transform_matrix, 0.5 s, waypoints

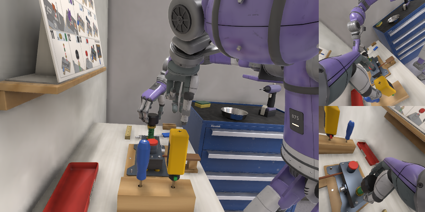R 458 -214 158, -1 0 -100, 83 55 -1, 52, tips 15 13 124, 24 80 125, 6 80 125, -10 40 66. L 429 74 272, 0 0 -100, 8 100 0, 66, tips 15 -6 124, 24 -87 125, 6 -87 125, -10 -40 66. Base. Camera 552 501 403, -16 -95 -26, -99 14 9
right matrix: -0.551 0.835 -0.008 0.458 0.835 0.551 -0.003 -0.214 0.002 -0.008 -1.000 0.158; gripper: 0.052; thumb: 0.015 0.013 0.124; index: 0.024 0.080 0.125; middle: 0.006 0.080 0.125; ring: -0.010 0.040 0.066
left matrix: -0.997 0.083 -0.001 0.429 0.083 0.997 -0.002 0.074 0.001 -0.002 -1.000 0.272; gripper: 0.066; thumb: 0.015 -0.006 0.124; index: 0.024 -0.087 0.125; middle: 0.006 -0.087 0.125; ring: -0.010 -0.040 0.066
base: 0.000 0.000 0.000

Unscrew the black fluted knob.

right matrix: 0.380 0.925 -0.005 0.459 0.925 -0.380 0.008 -0.215 0.006 -0.008 -1.000 0.158; index: 0.024 0.081 0.125
left matrix: -0.997 0.083 -0.001 0.429 0.083 0.997 -0.002 0.074 0.001 -0.003 -1.000 0.272; gripper: 0.067; index: 0.024 -0.088 0.125; middle: 0.006 -0.088 0.125; ring: -0.010 -0.040 0.067
